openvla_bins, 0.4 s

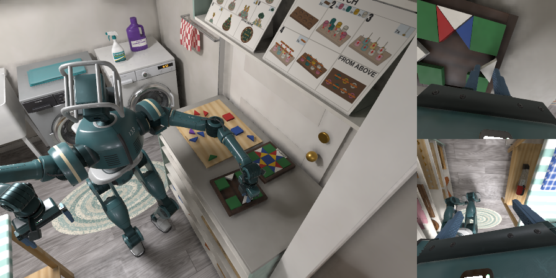R -509 300 804, 0 70 71, -70 51 -50, 110. L 183 280 1189, 0 69 72, 43 65 -62, 29. Base. Camera 1099, 0 -70 -72

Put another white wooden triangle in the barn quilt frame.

128 128 128 128 128 128 255 128 134 135 126 128 128 62 128 128 128
